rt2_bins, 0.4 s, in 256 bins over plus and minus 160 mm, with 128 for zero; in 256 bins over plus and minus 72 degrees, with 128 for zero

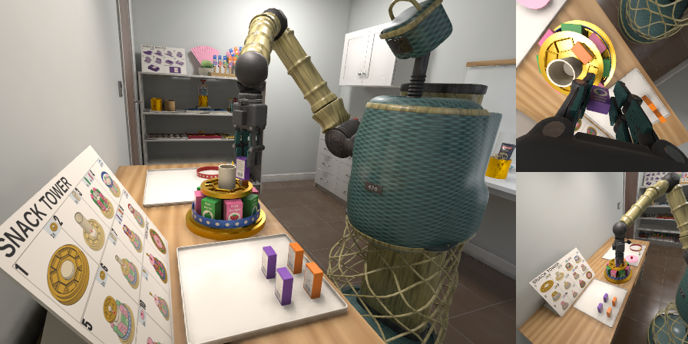R 576 -170 216, 1 0 -100, -24 97 0, 35. Camera 1007 441 400, -58 -76 -29, -80 60 5

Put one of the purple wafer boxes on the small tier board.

0 112 70 168 128 128 157 180
